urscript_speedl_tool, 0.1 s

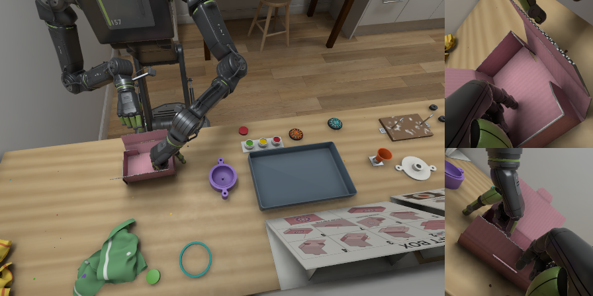R -299 683 490, 10 93 -36, 25 -38 -89, 22, tips 15 21 125, 15 72 125, 6 44 74, -10 40 66, -21 39 59. L -196 731 367, 8 99 -14, 98 -5 21, 63, tips 15 9 124, 16 -95 126, 6 -43 74, -10 -40 66, -21 -39 60. Base. Camera 749, 0 86 51, 100 0 0

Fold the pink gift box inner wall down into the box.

speedl(in_tool([-0.007, 0.087, 0.005, 0.00, 0.00, 0.00]), a=5) # right
rq_move(199) # right
set_thumb([0.000, 0.000, 0.000]) # right
set_index([0.000, 0.000, 0.000]) # right
set_middle([0.000, 0.000, 0.000]) # right
set_ring([0.000, 0.000, 0.000]) # right
set_little([0.000, 0.000, 0.000]) # right
speedl(in_tool([0.000, 0.000, 0.000, 0.00, 0.00, 0.00]), a=5) # left
rq_move(97) # left
set_thumb([0.000, 0.000, 0.000]) # left
set_index([0.000, 0.000, 0.000]) # left
set_middle([0.000, 0.000, 0.000]) # left
set_ring([0.000, 0.000, 0.000]) # left
set_little([-0.010, 0.006, -0.005]) # left
set_base([0.000, 0.000, 0.00])
